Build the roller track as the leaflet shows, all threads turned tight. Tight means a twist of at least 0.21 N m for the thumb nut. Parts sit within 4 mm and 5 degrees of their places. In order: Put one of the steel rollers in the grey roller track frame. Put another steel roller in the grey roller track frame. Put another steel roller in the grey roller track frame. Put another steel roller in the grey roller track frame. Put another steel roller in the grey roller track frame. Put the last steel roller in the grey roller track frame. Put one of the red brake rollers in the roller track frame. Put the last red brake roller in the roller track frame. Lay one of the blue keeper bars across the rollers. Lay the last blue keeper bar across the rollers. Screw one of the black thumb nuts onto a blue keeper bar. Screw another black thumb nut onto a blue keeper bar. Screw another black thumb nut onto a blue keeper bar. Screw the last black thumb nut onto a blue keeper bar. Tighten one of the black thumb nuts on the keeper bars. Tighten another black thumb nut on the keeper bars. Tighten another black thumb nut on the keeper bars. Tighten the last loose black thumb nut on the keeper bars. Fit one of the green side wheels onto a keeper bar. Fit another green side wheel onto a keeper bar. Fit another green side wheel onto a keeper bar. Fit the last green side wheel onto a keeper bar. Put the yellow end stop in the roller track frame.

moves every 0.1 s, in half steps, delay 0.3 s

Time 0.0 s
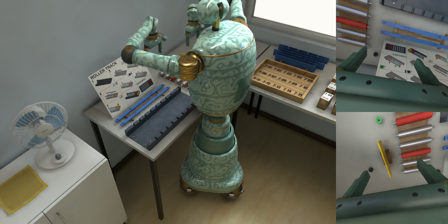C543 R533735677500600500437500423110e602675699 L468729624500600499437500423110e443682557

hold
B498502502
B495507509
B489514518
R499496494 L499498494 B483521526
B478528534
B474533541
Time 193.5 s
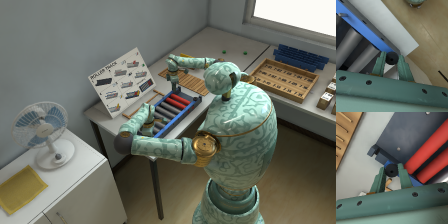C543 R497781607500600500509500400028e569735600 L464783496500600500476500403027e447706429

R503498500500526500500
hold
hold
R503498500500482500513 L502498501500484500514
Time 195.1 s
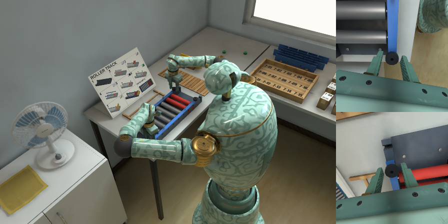C543 R497781607500600500580500440041e569730601 L464782497500600500561500421041e447710428

R501500498500394500500 L500498500501390498500
R500498500500394500500 L500498500501388498500
R500498500500396500500 L501500498500388500500
R503498500500394500500 L501500498500390500500
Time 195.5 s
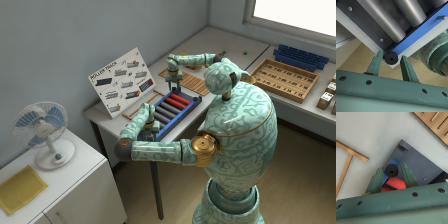C543 R497781607500600499597500523041e569727601 L464782497500600500600500501041e446715427

R501498498498392499500 L501500498500388500500
R500498500498394499500 L501500498500388500500
R500498500499394502500 L500500500501388498500
R501500498499394502500 L502500501501390498500
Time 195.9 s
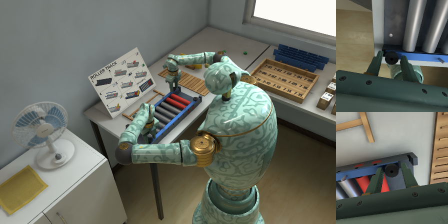C543 R497781607501600500561500579041e569723602 L464782497500600500575500567041e446720426

R501498498500394500500 L503498500500388500500
R501498498500394500500 L501498498500388500500
R500498500500394500500 L500500500500388500500
R502500501498394499500 L500500500500388500500
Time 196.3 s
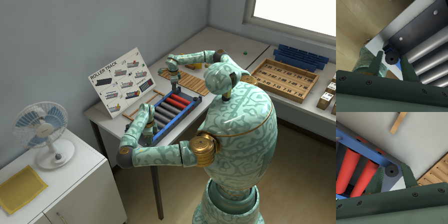C543 R497781607500600500488500599041e569720602 L464783497501600500502500600041e447726426

R500498500498394499500 L501500498501388498500
R500498500500394500500 L501500498501390498500
R501498498500394500500 L501498498500396500500
R501498498500394500500 L502498501500434500500
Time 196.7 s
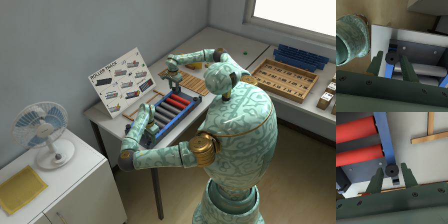C543 R497781607501600500416501554041e568718602 L464782497500600500421500561041e447731426

R501500498498402499500 L500500500500476500500
R500498500498438499500
R500498500500476500500
hold
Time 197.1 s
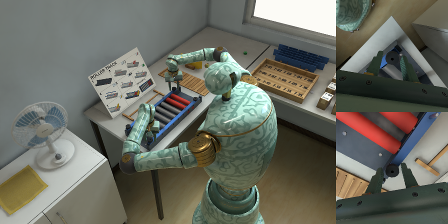C543 R497781607500600500402500480041e568715601 L464782497500600500400500506041e448737426

R503500500500500500500
hold
R501500498500504500460 L503498500500502500460
R500500500500516500500 L503498500500516500500
R500500500500536500500 L500500500500536500500
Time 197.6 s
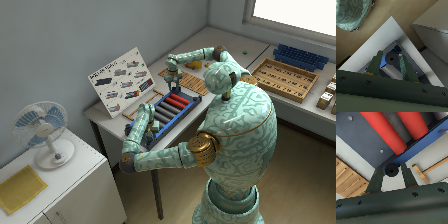C543 R497781607500600500408500461041e568714601 L464783497500600500400500506041e449737426

R500500500500568500500 L503500500500568500500
R502500501500596500500 L503500500500596500500
R503500500502610501500 L503500500500610500500
R503500500502612501500 L503500500499612502500
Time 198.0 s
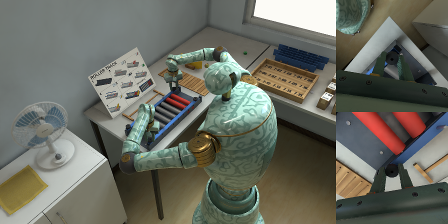C543 R497781607500600500405500469029e568715601 L464783497500600500401500514027e448736426

R503500500500612500500 L503500500499612502500
R501500498500612500500 L503500500500612503500
R501500498503612500500 L503500500500612503500
R503500500503612500500 L502500501500612503500
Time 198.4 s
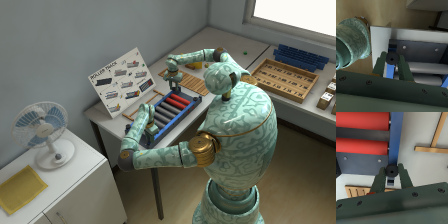C543 R497782607500600500411500546029e568717601 L464783497501600500441500580027e447730426

R503500500502612501500 L502500501502612501500
R503500500502612501500 L502500501502612501500
R503500500503612500500 L502500501500612503500
R503500500503612500500 L502500501502612501500
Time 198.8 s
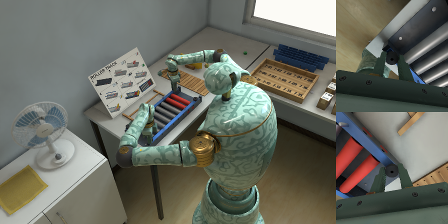C543 R497782607501600499474501597029e568720602 L463783497501600500519500598027e447724426

R503500500503612500500 L502500501502614501500
R503500500501612498500 L502500501500612503500
R503500500501612498500 L502500501502612501500
R503500500501612498500 L502498501502612501500
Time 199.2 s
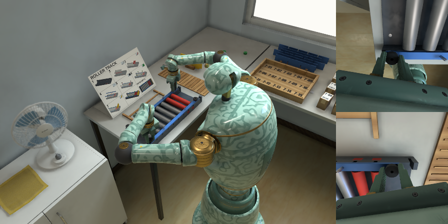C543 R497782607500600499544501590029e569722602 L463783497500600500579500562027e446719427

R503500500501612498500e500522497 L502498501502612501500
R503500500501612498500 L502498501502612501500
R503500500501612498500 L502498501502612501500
R503500500501612498500 L502498501502612501500
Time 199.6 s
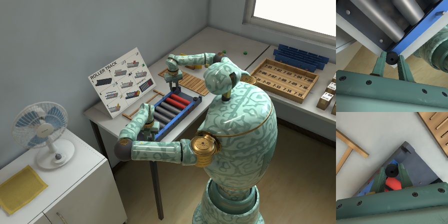C543 R497782607500600499598501519029e569726601 L464783497500600500596500474027e446714427

R503500500501612498500 L502498501502612501500
R503500500501612498500 L502498501502612501500
R503500500500612500500 L502498501502612501500
R501498498500612500500 L502498501502612501500
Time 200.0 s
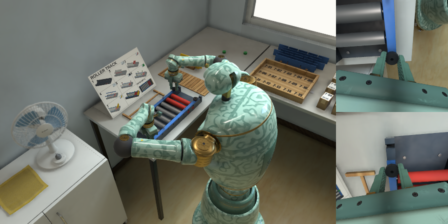C543 R497782607499600499586500449029e569730601 L464783496501600500555499416027e447709428

R503498500500612500500 L502498501503610502500
R503498500500604500500 L502498501503604502500
R503498500500566500500 L502498501502566501500
L502498501502526501500
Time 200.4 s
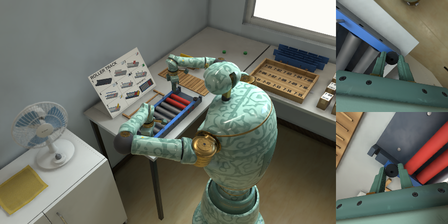C543 R497782607500600500511500401029e569734600 L464783496501600499466500406027e448705429

R503498500500504500500
hold
hold
R503498500500482500513 L502498501503482500514
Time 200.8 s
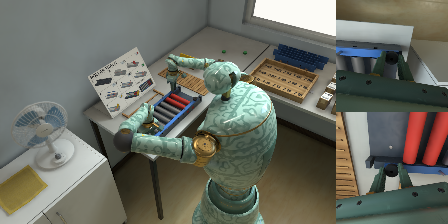C543 R497782607500600500462499408029e569737599 L463783496500600500425500434027e448703430

R503498500500462500500 L502498501503462500500
R500498500500432500500 L502498501503430500500
R498500499500406500500 L501500498501404498500
R500498500500396500500 L501500498501390498500
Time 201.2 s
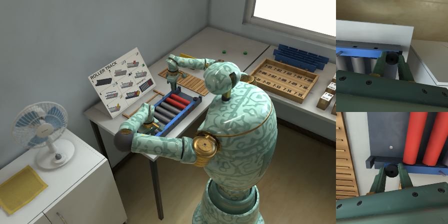C543 R497782607500600499465499406040e569736599 L463783496500600500428500431029e448703430

R503498500500394500500 L500498500500388500500
R501498498500394500500 L501498498500388500500
R501498498500394500500 L500500500500388500500
R500498500498394499500 L501500498501388498500
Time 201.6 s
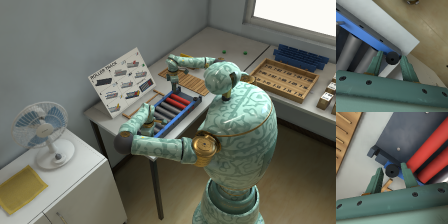C543 R497782607500600500526500403042e569733600 L464783497500600501483501401041e447707429

R500498500498394499500 L501500498501388498500
R501500498500394500500 L501500498500388500500
R501500498499394502500 L501500498500388500500
R500498500499394502500 L500498500500388500500
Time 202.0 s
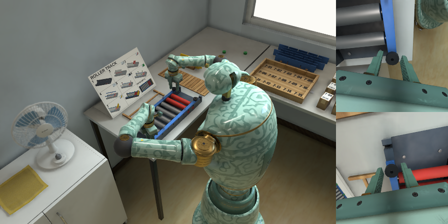C543 R497782607500600499586499449042e569729601 L464783497500600500561500420041e447711428

R500498500500394500500 L500498500501388498500
R500498500500394500500 L500500500501388498500
R501498498500394500500 L501500498500388500500
R501498498500394500500 L501500498500390500500
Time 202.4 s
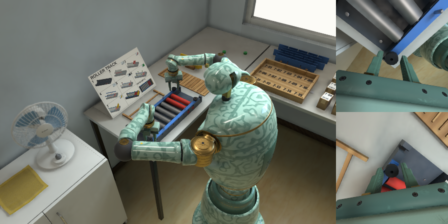C543 R497782607500600499597500525042e569726601 L464783497500600500600500491041e446715427

R503498500498394499500 L501498498500388500500
R500498500498394499500 L501498498500388500500
R500498500499394502500 L503500500500388500500
R500498500499394502500 L503500500500390500500
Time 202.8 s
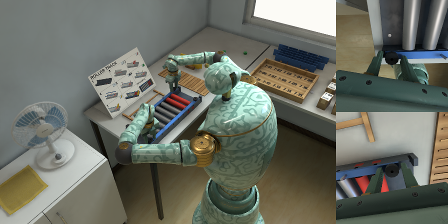C543 R497782607500600500560500580042e569722602 L464783497500600500581500559041e446720426

R503498500500394500500 L500500500501388498500
R501498498500394500500 L500500500501388498500
R501500498498394499500 L500500500500388500500
R500498500498394499500 L501498498500388500500
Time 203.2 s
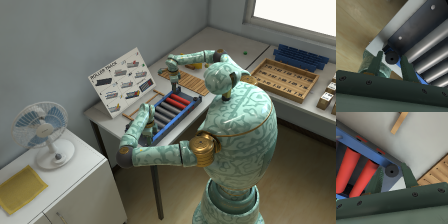C543 R497782607500600500476500597042e569719602 L464783497500600500502500600041e447726426

R500500500500394500500 L501498498500388500500
R501498498500394500500 L501500498500388500500
R500498500500400500500 L502500501500396500500
R500500500498436499500 L500500500500434500500
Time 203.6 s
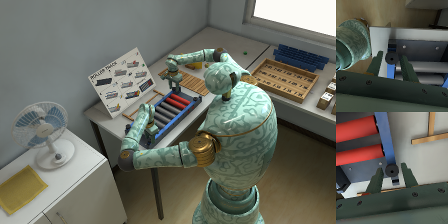C543 R497782607501600500415501553042e568717601 L464783497500600500428500569041e448732426

R500498500
hold
hold
hold
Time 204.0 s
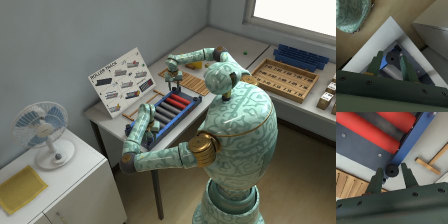C543 R497782607500600500401500489042e568715601 L464783497500600500400500507041e449737426

hold
R501500498502516501460 L501500498500516500460
R501500498502538501500 L503500500500538500500
R503500500500570500500 L503500500500570500500
R501500498500596500500 L503500500500596500500
